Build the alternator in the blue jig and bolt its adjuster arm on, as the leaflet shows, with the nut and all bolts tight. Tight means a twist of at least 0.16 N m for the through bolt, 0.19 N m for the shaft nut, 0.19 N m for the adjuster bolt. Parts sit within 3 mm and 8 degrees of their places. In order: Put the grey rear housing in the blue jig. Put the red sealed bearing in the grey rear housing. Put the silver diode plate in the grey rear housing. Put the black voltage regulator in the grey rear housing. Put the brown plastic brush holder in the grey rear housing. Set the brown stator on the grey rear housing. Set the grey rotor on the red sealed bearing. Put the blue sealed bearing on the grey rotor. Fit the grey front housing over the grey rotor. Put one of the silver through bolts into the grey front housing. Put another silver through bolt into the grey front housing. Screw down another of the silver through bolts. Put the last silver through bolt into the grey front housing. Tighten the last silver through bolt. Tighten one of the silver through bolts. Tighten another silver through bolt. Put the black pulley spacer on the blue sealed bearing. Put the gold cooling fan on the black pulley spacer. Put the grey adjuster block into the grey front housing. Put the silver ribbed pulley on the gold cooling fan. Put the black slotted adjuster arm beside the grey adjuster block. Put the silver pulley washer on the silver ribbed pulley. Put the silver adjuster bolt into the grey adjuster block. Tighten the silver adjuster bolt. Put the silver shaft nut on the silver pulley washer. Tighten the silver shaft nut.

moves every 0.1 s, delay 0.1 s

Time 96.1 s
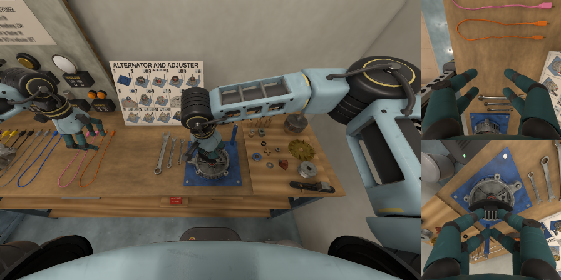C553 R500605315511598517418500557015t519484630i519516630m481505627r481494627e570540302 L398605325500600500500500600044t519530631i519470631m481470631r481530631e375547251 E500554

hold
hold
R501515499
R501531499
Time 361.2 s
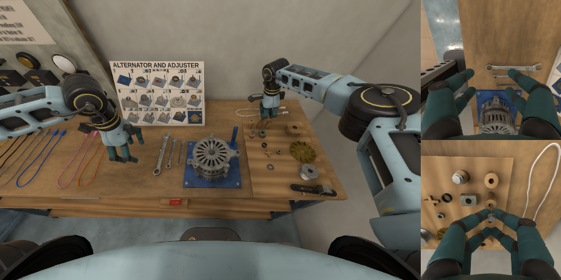C554 R568620371518598500499500600001t519493631i519511631m481506630r481494630e582549300 L436603313500600501501499600055t519535632i519464631m481465631r481535631e379543262 E500554

R501475498
R500475498
R500478498
R500479499
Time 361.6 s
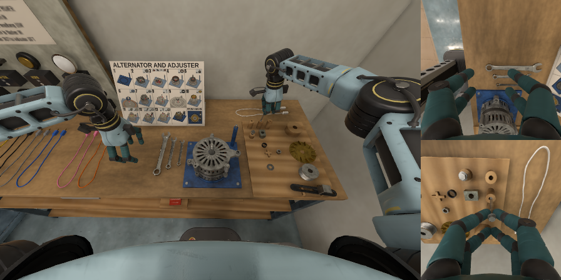C554 R568613371518598500499500600001t519493631i519511631m481506630r481494630e583546299 L436603313500600501501499600055t519535632i519464631m481465631r481535631e379543262 E500554

R500476498
R500468498
R501455498
R501443498
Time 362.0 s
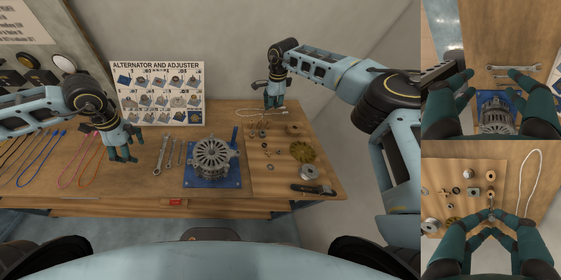C554 R568605371518598500499500600001t519493631i519511631m481506630r481494630e584543299 L436603313500600500501500600055t519535632i519464631m481465631r481535631e379543262 E500554

R501436498
R499435497e488472497
R493445492500497500500
R484457485500495500500
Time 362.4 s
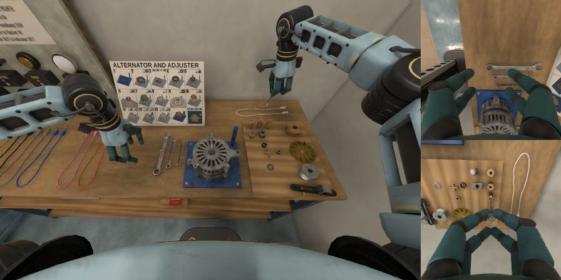C554 R568586371517598500499500600001t519493631i519511631m481506630r481494630e582535298 L436603313500600501501499600055t519535632i519464631m481465631r481535631e379543262 E500554

R473473475500491500500
R463486466500487500500
R455494459499484500500
R451498456499483500500
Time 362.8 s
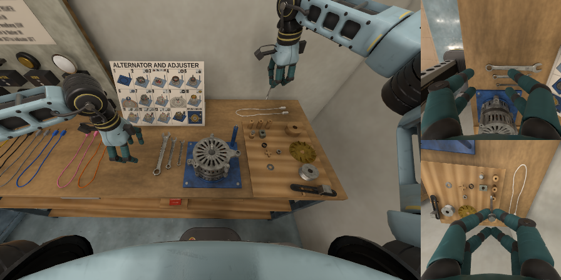C554 R560575365518598503490499599001t519493631i519511631m481506630r481494630e585528295 L437603313500600500501500600055t519535632i519464631m481465631r481535631e379543262 E500554

R449500454499483500500
R448500454499483501500
R448501453499482501500
R448500453499482501500e490492501
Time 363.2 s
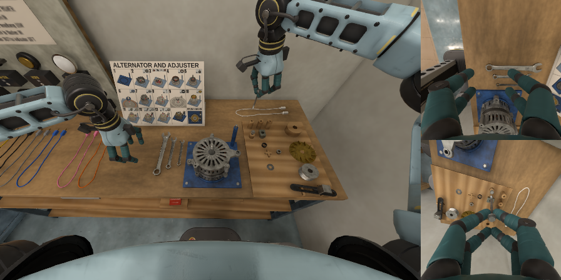C554 R544575351517598506471499596001t519493631i519511631m481506630r481494630e588525293 L437603313500600500501500600055t519535632i519464631m481465631r481535631e379543262 E500554

R448500453499482500500e486491502
R447500453499482500500e481491504
R447501454499482501500e478493505
R448501454499482501500
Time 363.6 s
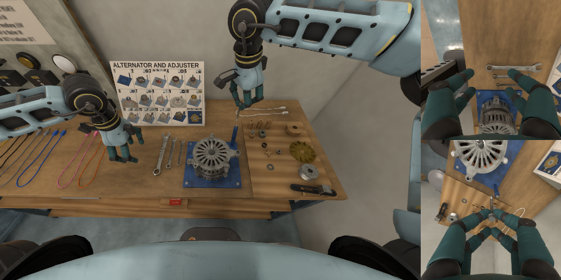C553 R526574337516598509452500588001t519493631i519511631m481506630r481494630e584522293 L437603313500600500501500600055t519535632i519464631m481465631r481535631e379543262 E500554

R448501454499482501500
R448500453499482501500t500504498i500491496
R449500454499482501500
R451502456499483501500
